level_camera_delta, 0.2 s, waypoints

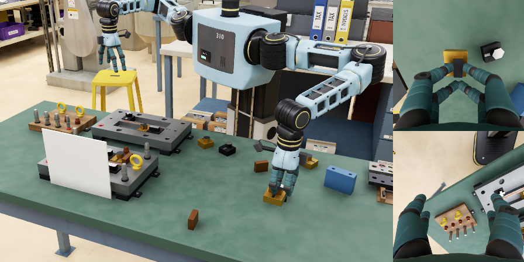R -339 499 1623, -1 100 0, 62 1 -78, 112, tips 19 -66 131, 19 66 131, -19 66 131, -19 -66 131. L 241 626 921, 0 100 0, 45 0 89, 9, tips 18 12 130, 19 -13 131, -19 -5 127, -19 5 127. Base. Camera 717, 1 44 90, 100 -1 0

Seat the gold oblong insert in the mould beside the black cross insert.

R500500501500500500500t500500500i500500500m500500500r500500500 L446463543501499499491t500479489i500534479m500524484r500476484 B500500500
